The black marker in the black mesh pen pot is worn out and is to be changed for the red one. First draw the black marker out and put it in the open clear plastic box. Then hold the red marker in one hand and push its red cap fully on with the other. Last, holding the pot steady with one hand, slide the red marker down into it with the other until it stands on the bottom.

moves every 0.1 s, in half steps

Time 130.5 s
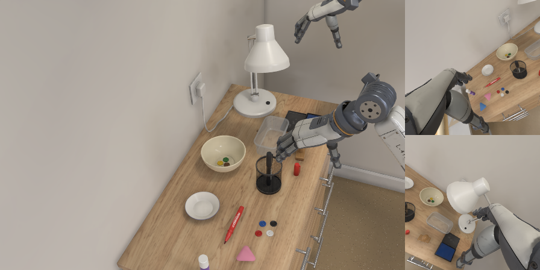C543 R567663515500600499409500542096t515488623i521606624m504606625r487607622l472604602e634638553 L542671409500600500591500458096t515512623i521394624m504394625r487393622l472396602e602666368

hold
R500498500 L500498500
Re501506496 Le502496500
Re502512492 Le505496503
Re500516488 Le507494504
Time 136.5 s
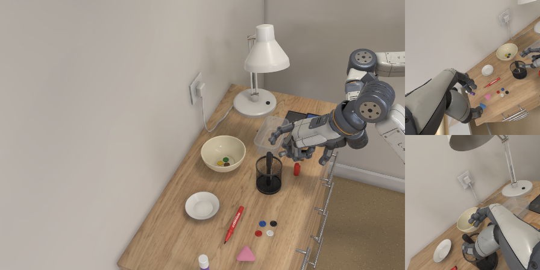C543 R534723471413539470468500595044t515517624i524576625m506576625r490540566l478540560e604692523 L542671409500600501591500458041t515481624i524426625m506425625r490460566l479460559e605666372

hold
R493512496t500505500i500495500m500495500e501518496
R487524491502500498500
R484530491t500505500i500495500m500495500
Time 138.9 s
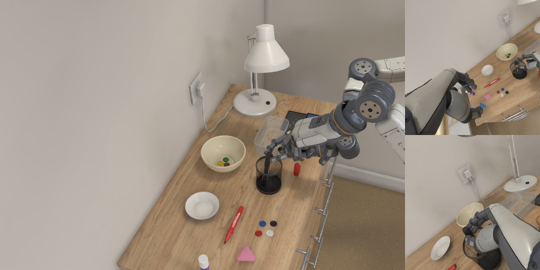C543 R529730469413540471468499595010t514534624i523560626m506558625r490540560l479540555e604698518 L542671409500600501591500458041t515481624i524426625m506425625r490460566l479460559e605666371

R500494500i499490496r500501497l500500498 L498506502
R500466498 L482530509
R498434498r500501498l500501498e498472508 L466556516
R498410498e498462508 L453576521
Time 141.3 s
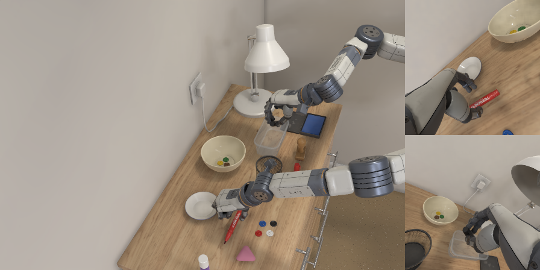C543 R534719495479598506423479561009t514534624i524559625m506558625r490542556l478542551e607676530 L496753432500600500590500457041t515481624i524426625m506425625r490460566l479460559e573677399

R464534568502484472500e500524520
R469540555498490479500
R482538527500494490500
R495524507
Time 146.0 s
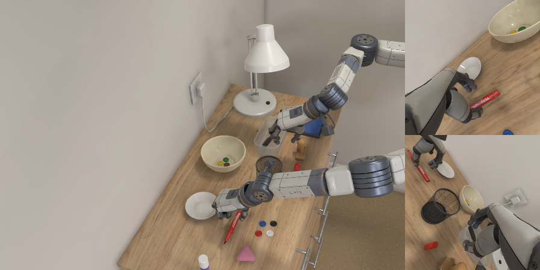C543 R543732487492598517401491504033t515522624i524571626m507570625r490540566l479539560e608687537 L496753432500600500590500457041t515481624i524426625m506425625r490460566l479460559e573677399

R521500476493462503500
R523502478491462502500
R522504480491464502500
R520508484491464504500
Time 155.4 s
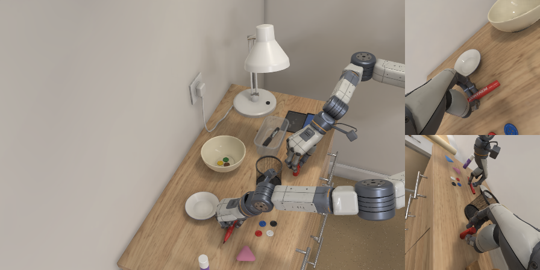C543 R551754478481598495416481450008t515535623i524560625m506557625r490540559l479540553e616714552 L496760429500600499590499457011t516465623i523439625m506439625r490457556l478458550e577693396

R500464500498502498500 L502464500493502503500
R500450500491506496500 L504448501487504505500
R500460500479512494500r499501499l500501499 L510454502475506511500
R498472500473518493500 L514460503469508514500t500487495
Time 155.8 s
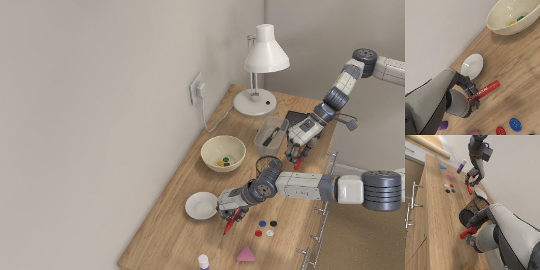C543 R551746478483598488413480456008t515535623i524560625m506557625r490541557l478541552e617711552 L497751428495599489589499454011t516465623i523439625m506439625r490457556l478458550e579686396

R500478500471518492500 L516464499466508516500
R498476498469518492500i498491497r500502499 L519464498464510515500e522454513
R496476497469518492500 L520464500466510516500e520470502
R493474496469520492500 L520464500466510516500e517480495
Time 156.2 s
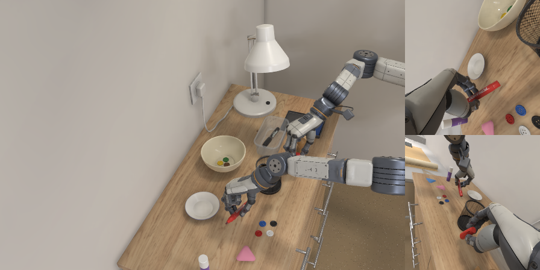C543 R551740476486594468407477473008t515535623i524560625m506557625r490543556l478541551e618714555 L500743427482592465586498449011t515465623i523439625m506439625r490457556l478458550e583676399

R492472498471520492500 L520466500466510516500e514488493
R490468498471518492500 L518466500466510516500e512494490
R488468498471518492500 L518468500466510516500e509494496
R486464497469520492500 L518468502464510515500e507494495
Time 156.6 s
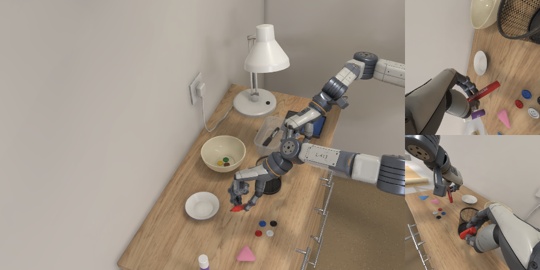C543 R548732475485584448402479494008t515535623i523560625m506557625r490543556l478541551e619716555 L504734427467575443582494443011t515465623i523439625m506439625r490457556l478458550e586674397

R487462495471520492500 L518470502465510513500e504494499
R487458495471520490500 L518470502465510513500e503498496
R484454497471520490500 L516472501464512515500e504496501
R480450496471520492500 L516474501464510515500e503494505
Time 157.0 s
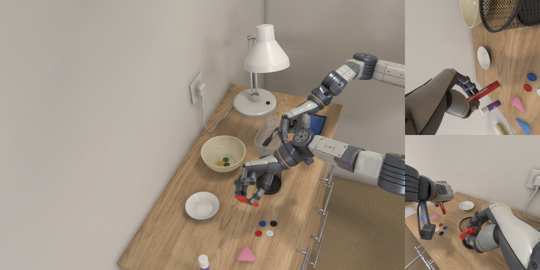C543 R545722474482572433402487513008t515535623i523560625m506557625r490543556l478541551e618716554 L508726426454554429579487440011t515465623i523439625m506439625r490457556l478458550e587674397

R478448496471520492500 L516474501465510513500e501498504
R478446496471520492500 L514474503467510514500e498502502
R477442493471522490500 L512476502467510514500e494504501
R475440495471522490500t500514496 L512478502465508513500e495500505
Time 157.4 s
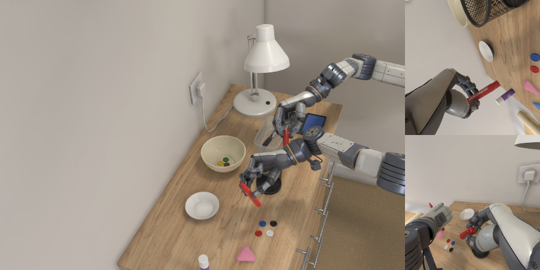C543 R540710472475558423405498530008t515535623i523560625m506557625r490543556l478541551e615713551 L510720427445529422576480439011t515465623i523439625m506439625r490457556l478458550e587674397

R475438495471520490500 L512480502465508513500e495502507
R475432495471520492500 L511478504464510515500e495504505
R473428495471520492500 L511476504464510515500e492508500
R471428494471520490500 L509478504467508514500e491510502
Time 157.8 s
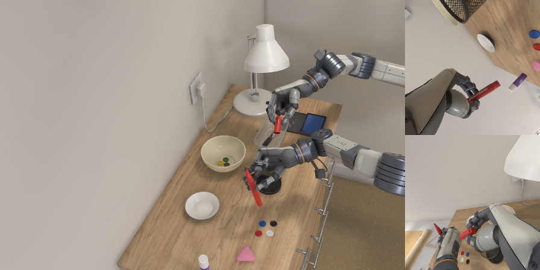C543 R534694471466542416410512542008t514535624i523560625m506557625r490543556l478541551e612708545 L513713427438502421575472440011t515465623i523439625m506439625r490457556l478458550e586674398

R471426492473520491500 L509482504467508514500e493504507
R475434493477518493500 L507482505464508515500e491508502
R479444494481514494500 L507482505464508515500e491508504
R485460495487510495500 L505482505464508515500e493508503
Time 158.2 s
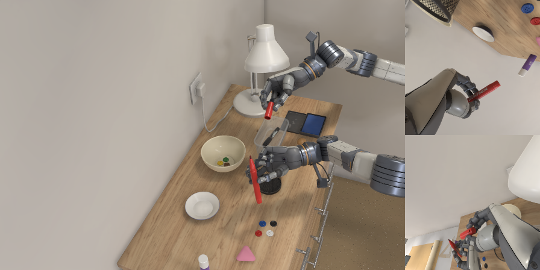C543 R528681470458531414417525549008t514535624i523560625m506557625r490543556l478541551e609701538 L514708429435475428575465444011t515465623i523439625m506439625r490457556l478458550e584676398

R495480497 L505480505464508515500e494510499
Rm500495499 L505482505466506516500e494508499
L503482505466506516500e497500504
L503482505466508516500e497506495
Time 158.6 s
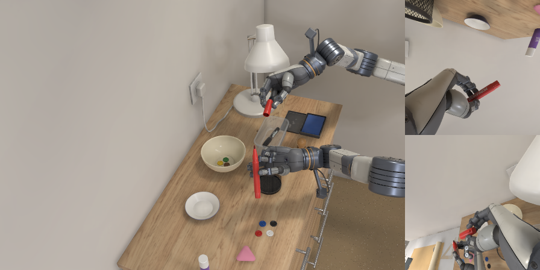C543 R528679469457530415417526550008t514535624i523560625m506558626r490543556l478541551e609699536 L515703430437450441577460451011t515465623i523439625m506439625r490457556l478458550e583677399

L503480505466508516500e500508492
L503482505466508516500e501502496
L503480507466508516500e504504493
L503478507464508517500e505506485
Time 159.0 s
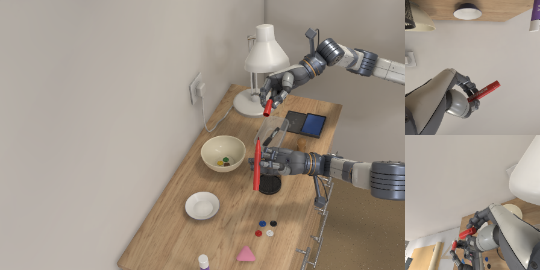C543 R528679469457530415417526550008t514535624i523560625m506558626r490543556l478541551e609699536 L516698433441430460580458457011t515465623i523439625m506439625r490457556l478458550e583678397

L501476504464508517500e509500487
L501474504466508518500
R500500500498500500500 L503472505466508516500
L505468505467508514500
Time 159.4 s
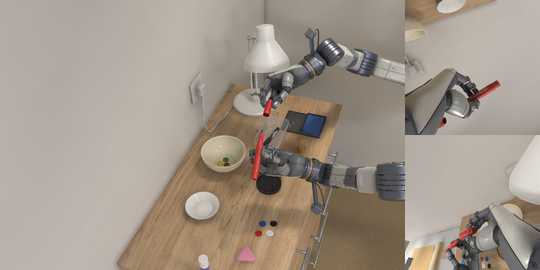C543 R528679469457529414417526550008t514535624i523560625m506558626r490543556l478541551e609699536 L517692435449416483583457463011t515465623i523439625m506439625r490457556l478458550e586677395

Rt502514495i499491497m500494497 L507466504471506515500e525490476
L508472502478506510500e524500472
L502486498489502504500e514502482
hold
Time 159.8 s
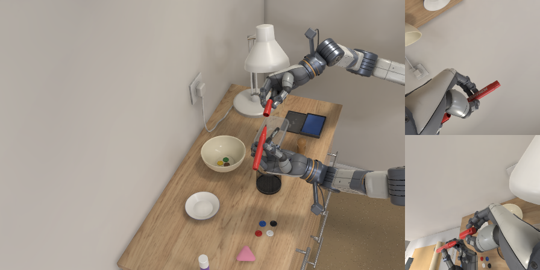C543 R528679469457529414417526550008t514535624i524560625m506557625r490543556l478541551e609699536 L519687435453412496584457467011t515465623i523439625m506439625r490457556l478458550e590676391

L500500502
L500500500500500500500
R499502496500498500500
R498510487498496502500
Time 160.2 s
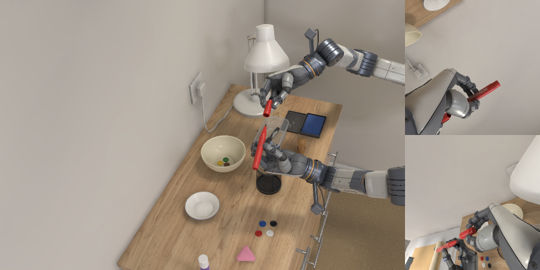C543 R528680469458529414417526549008t514535624i524560625m506557625r490543556l478541551e609699536 L519687436453412496584457467011t515465623i523439625m506439625r490457556l478458550e590676391

R498514479496496501500
R495512473496496501500 Lt502487496i499508497
R494508470e495492485
R492508470e500478488
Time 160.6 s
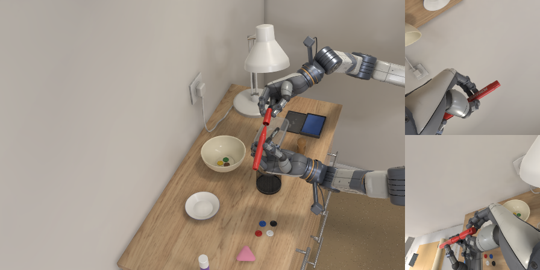C543 R527682463460527412416527547008t514535624i524560625m506557625r490543556l478541551e608700534 L519687436453412496584457467011t515465623i523439625m506439625r490457556l478458550e590676391

R491504472i498490496e501474486
R491506472e501474484
R491504472e502476482
R492504470e502476480
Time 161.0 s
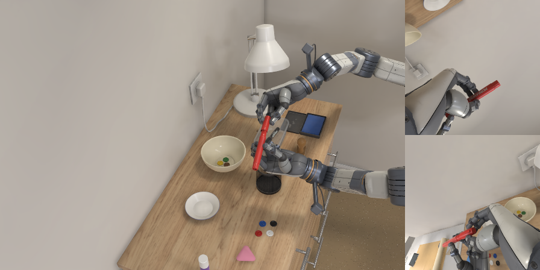C543 R524683457460527412416527547008t514535624i524559625m506557625r490543556l478541551e608695531 L519687435453412496584457467011t516465623i523439625m506439625r490457556l478458550e590676391

R491504474e500480480
R494506476e498488481
R496504479e499492484 Lt498488496m500505498
Re500494490
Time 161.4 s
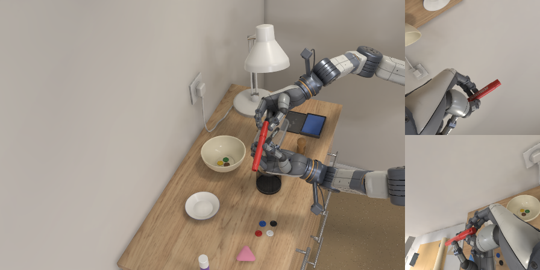C543 R523684452460527412416527547008t514535624i524559625m506558625r490543556l478541551e608692527 L519687435453412496584457467011t517465623i523439625m506439625r490457556l478458550e590676391

hold
Rt503514495
hold
R500502498 Lt499493498i499504499m500503499
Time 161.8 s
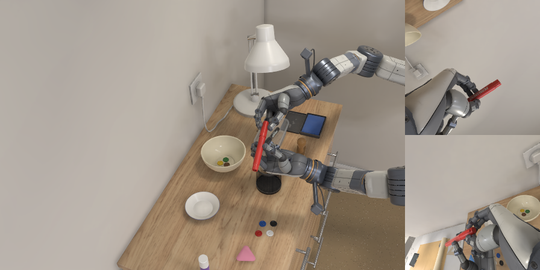C543 R523684453460527412416527547008t514535624i524559625m506557625r490543556l478541551e608691527 L519687435453412496584457467011t517465624i523439625m506439625r490457556l478458550e590676391

Lt500499500i500501500m500501500
Lt500502500i500498500m500498500
Lt500504500i500496500m500496500
Lt499510500i500491500m500490500r500501502l500501501
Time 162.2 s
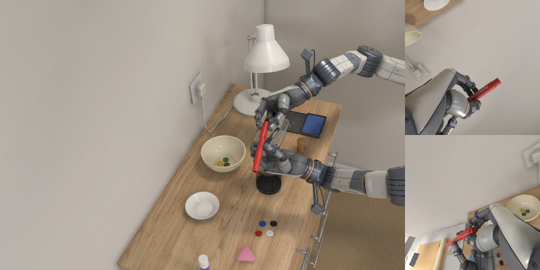C543 R523684452460527412416527547008t514535624i524559625m506557625r490543556l478541551e608692527 L519687436454412496584457467018t517469624i523435625m506435625r490457556l478458550e590676391

Lt499522500i500480500m500480500r500502504l500501503
Lt499519500r500501503l501502506
Lt499512500r500501506l500501504
Ll500500502
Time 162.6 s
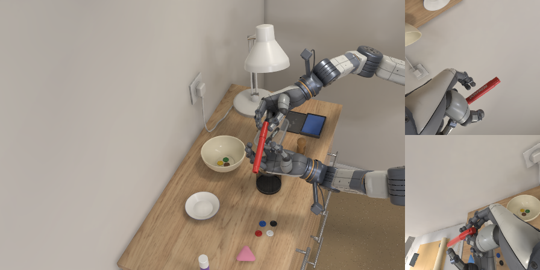C543 R523684452460527412416527547008t514535624i524559625m506557625r490543556l478541551e608692527 L519687436453412496584457467057t516489624i523417625m506417625r490459562l478460556e590676391

Lr500501505l500500502
Lr500500502
Lr500500502
Ll501500502
hold
L498500498497502505500
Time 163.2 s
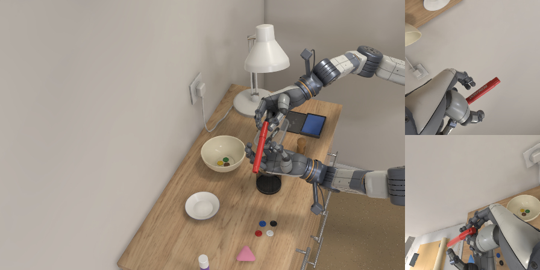C543 R523684452460527412416527547008t514535624i524559625m506557625r490543556l478541551e608692527 L519687436453412496584457467058t515489624i523417625m506416625r490460566l479460559e590676391

Rt504514495i497490496 L494502491489506516500l500501501
L489504482481508525500
L485506475476508526500
L484506470476508526500
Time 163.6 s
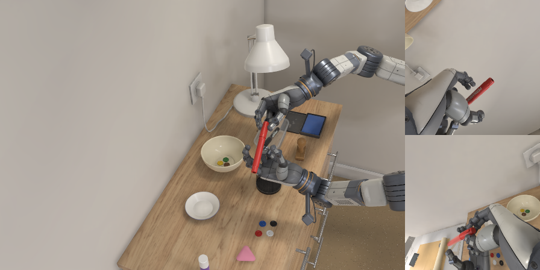C543 R523684452460527412416527547008t516535624i523559625m506556625r490543556l478541551e608692527 L517687433468406510588466467058t515489624i523417625m506416625r490460566l478461560e588679390

Rt500510498i499493498m501499500 L482506466476508528500e487516502
L483508464476506526500e485516503
Rt500510497 L484506466476506526500e485518503
Rm500498499 L486504469476504526500e485520503
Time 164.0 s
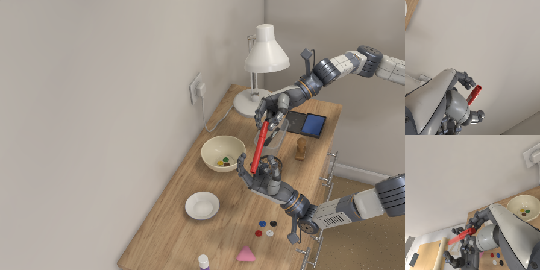C543 R523684452460527412416527547009t516534625i524560625m506557625r490543556l478541551e608692527 L515689426488405528592479468058t515489624i523417625m506416625r490460566l478461560e586682390

L487504475474502527500e482522507
L489502482474502527500e482520509
L494500489476502526500
L495498495476500526500
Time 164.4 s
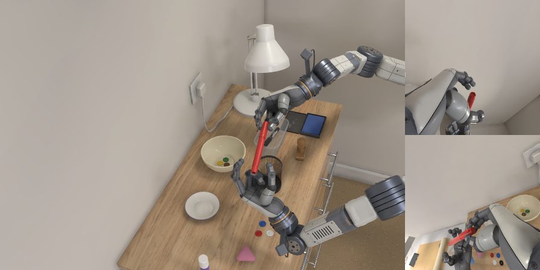C543 R523684452460527412416527547009t516534624i524560625m506557625r490543556l478541551e608692527 L513690423505411544595490469058t515489624i523417625m506416625r490460566l478461560e582687392

L496496497475498526500
L496496497475498524500
L496496497477496524500
L496496497476496526500e494516501
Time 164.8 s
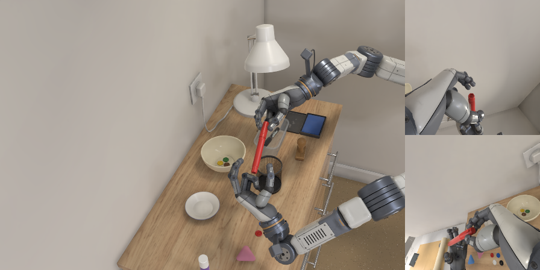C543 R523684452460527412416527547009t516534624i524560625m506557625r490543556l478541551e608692527 L513690422522425563596504472058t515489624i523417625m506416625r490460566l478461560e579690394

L497496495475496526500
Rt499510497 L497496495475494524500
L498496498475492524500
L500496498475490526500
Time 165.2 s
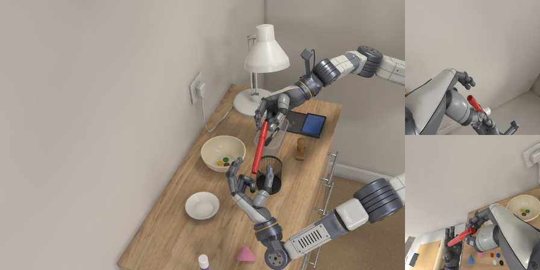C543 R523684452460527412416527547009t515535624i524560625m506558625r490543556l478541551e608692527 L513690422531444577595517474058t515489624i523417625m506416625r490460566l478461560e578692394

L500494498475490526500
L498494498475490524500
L498496498475488524500
Rt502511496i498492497m500496498 L500496498475488524500
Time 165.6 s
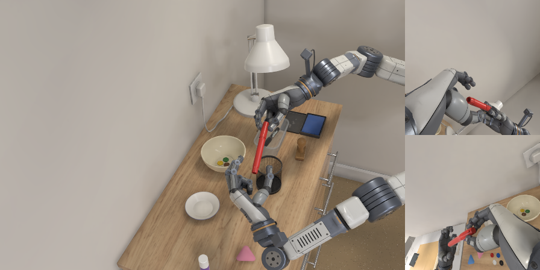C543 R523684452460527412416527547009t514535624i524560625m506558625r490543556l478541551e608692527 L513690422532465588593529478058t515489624i523417625m506416625r490460566l478461560e577692395

L502494498477488524500
Rt502512496 L502494498480488518500
Rm500497499
Rt502513496 L500500500497498504500
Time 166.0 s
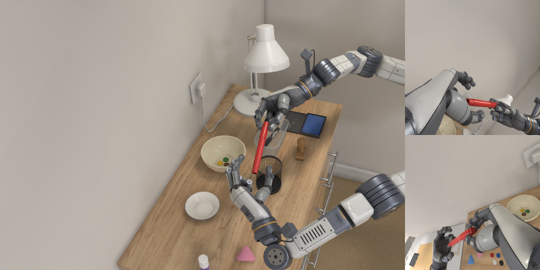C543 R523684452460527412416527547009t514534624i523559625m506557625r490543556l478541551e608692527 L513689422529482594590538480058t515489624i523417625m506416625r490460566l478461560e578689395

hold
hold
Rt502514496i498491497m500496499
Rm500496498 L505502507507502497500t500489500i501511500m501510500
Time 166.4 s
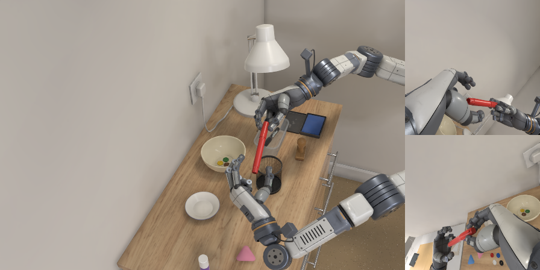C543 R523684452460527412416527547009t514535624i523560625m506558625r490543556l478541551e608692527 L513690422529482594590539480058t515489624i523417625m506416625r490460566l478461560e578690395

L511510525517504495500t500487500i501512500m501512500
Rt503514495m500495498 L518508540520504494500t500488500i500512500m500512500
Rt503515495 L521498547t500490500i500512500m500512500
L519490547502502498500t500491500i500512500m500512500e517472497
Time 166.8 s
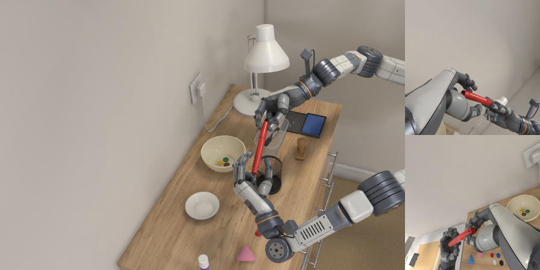C543 R523684452460527412416527547009t515535624i523560625m506557625r490543556l478541551e608692527 L517690430530471591591538482028t515475624i524432625m506431625r490460566l478461560e580686395

L514488542t500491500i500510500m500511500e516480493
L510490531m500505500
L505494515m500503500
Lt500501500m500501500
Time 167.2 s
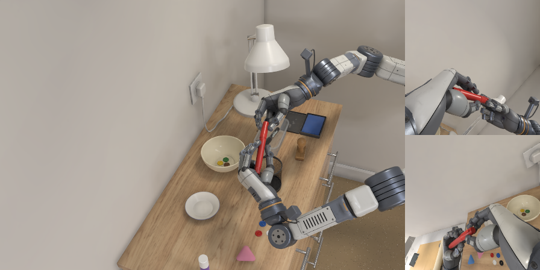C543 R523684452460527412416527547009t515535624i523560625m506557625r490543556l478541551e608692527 L519688436530470591591538482011t515467625i524441626m506441625r490460566l478461560e582682394

Lt500492497i499505498m500504498r500500499l500500499
Lt502482494i498509497m499508496r500500497l501500497
Lt503476490i498512495m499511494
Lm499511495r500500497l501499497
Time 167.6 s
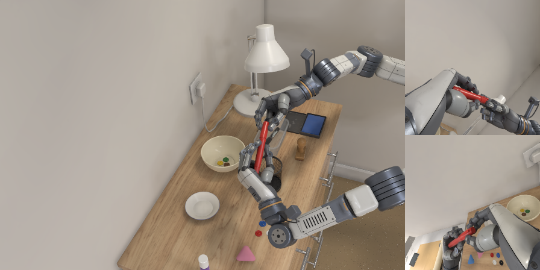C543 R523684452460527412416527547009t515535624i523560625m506557625r490543556l478541551e608692527 L519688436531471591591538482007t515465623i524442625m506442625r490460564l479461557e582682394

Lt502478491i497513495m499512494r500500497l501499497
Lt502479492m500512495r500500497
Lr500500497l500500498
Lm500511495r500500497l500500498
